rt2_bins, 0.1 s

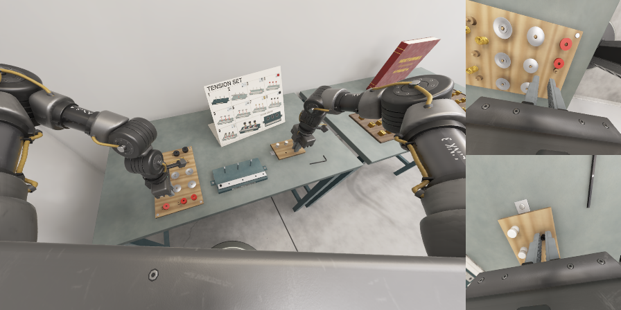R 618 -299 28, 0 0 -100, -94 -33 0, 9. L 356 250 74, 1 -1 -100, -94 -33 0, 18. Base. Camera 123 2 642, 59 2 -81, 3 -100 0

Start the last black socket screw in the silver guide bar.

0 128 128 128 128 128 128 255 128 128 128 128 128 128 213 128 128 128
